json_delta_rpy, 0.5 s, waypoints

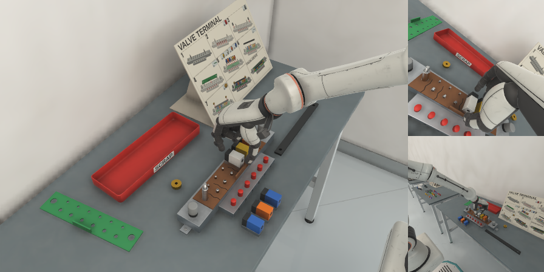R 629 -64 906, 0 0 -100, 100 -7 0, 42, tips 22 23 176, 21 111 178, 9 62 105, -14 57 94, -30 55 85. Base. Camera 310 626 1695, 37 -62 -69, -86 -51 -1

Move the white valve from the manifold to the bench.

{"arm": {"position": {"x": 0.0, "y": -0.6, "z": -11.9}, "rotation": {"roll": -0.1, "pitch": -0.5, "yaw": -0.1}, "thumb": {"thumb_x": -0.1, "thumb_y": 0.0, "thumb_z": 0.0}, "middle": {"middle_x": 0.3, "middle_y": 0.1, "middle_z": -0.5}, "ring": {"ring_x": 0.0, "ring_y": 0.1, "ring_z": 0.2}, "little": {"little_x": 0.4, "little_y": -0.1, "little_z": -0.1}}}
